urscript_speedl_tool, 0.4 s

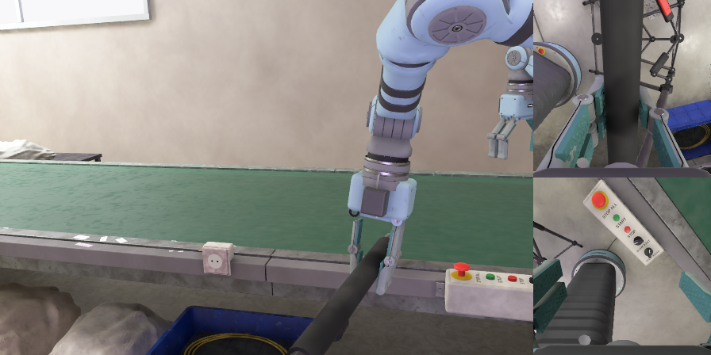R 595 267 1208, 0 100 0, 89 0 46, 120. L 138 321 686, -14 99 -3, -88 -11 46, 30. Camera 1392, -1 24 97, 100 4 0

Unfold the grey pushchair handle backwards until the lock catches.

speedl(in_tool([-0.001, -0.001, 0.000, 0.00, 0.00, 0.00]), a=5) # right
rq_move(0) # right
speedl(in_tool([0.002, 0.026, -0.011, 0.00, 0.00, 0.00]), a=5) # left
rq_move(202) # left
